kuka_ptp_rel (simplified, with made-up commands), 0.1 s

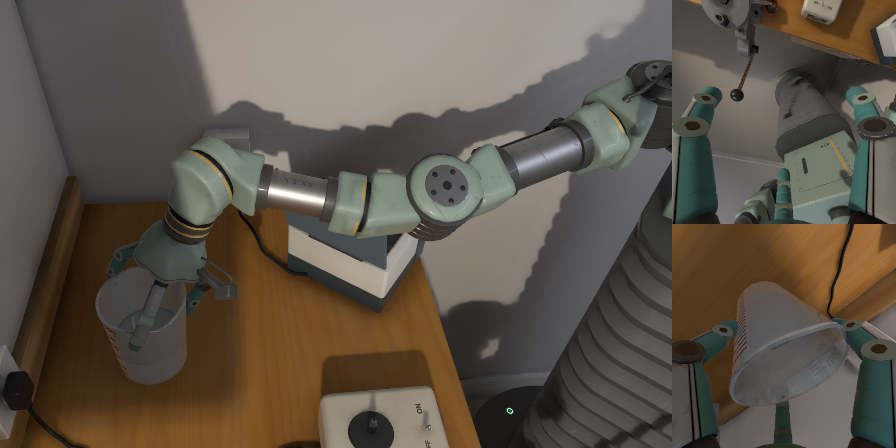R joints 79 21 66 39 104 88 121, 639 -647 128, 38 -23 -90, 83 -35 44, 108, tips 0 -63 147, 54 29 146, -54 29 146. L joints 138 6 -90 74 -94 134 -65, 384 -26 503, 0 0 -100, 0 -100 0, 142, tips 0 82 147, 71 -41 147, -71 -41 147. Torso joints 447. Camera 909 -167 786, -61 -40 -69, -61 79 7

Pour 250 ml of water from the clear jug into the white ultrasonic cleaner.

R: PTP_REL {A1 0.50, A2 -0.03, A3 -0.24, A4 0.37, A5 -0.53, A6 0.83, A7 -0.53}
R: GRIP(93.2)
L: PTP_REL {A1 0.00, A2 -0.05, A3 -0.02, A4 -0.06, A5 -0.01, A6 0.01, A7 -0.03}
